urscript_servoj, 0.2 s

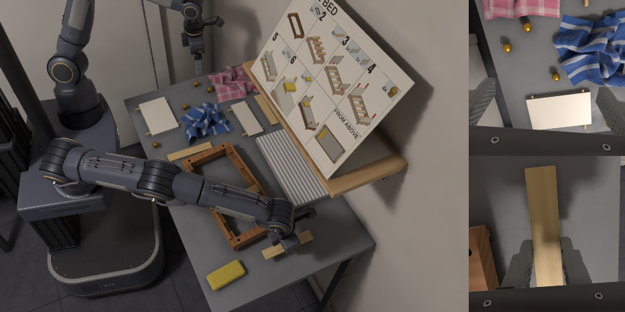R joints 27 62 4 36 -14 64 -38, 659 -477 811, 22 6 -97, 25 -97 0, 29. L joints -11 27 -3 88 -20 70 16, 494 193 973, 0 0 -100, 0 -100 0, 110. Torso joints 461. Base. Camera 383 -997 2019, 12 58 -81, 98 -19 1
servoj([0.4698, 1.0817, 0.0662, 0.6262, -0.2396, 1.1106, -0.6674]) # right
rq_move(188) # right
servoj([-0.1975, 0.4700, -0.0473, 1.5297, -0.3466, 1.2182, 0.2879]) # left
rq_move(0) # left
set_torso([0.461])
set_base([0.000, 0.000, 0.0000])

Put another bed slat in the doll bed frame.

servoj([0.4493, 0.9840, 0.0624, 0.7149, -0.2398, 1.1248, -0.6447]) # right
rq_move(201) # right
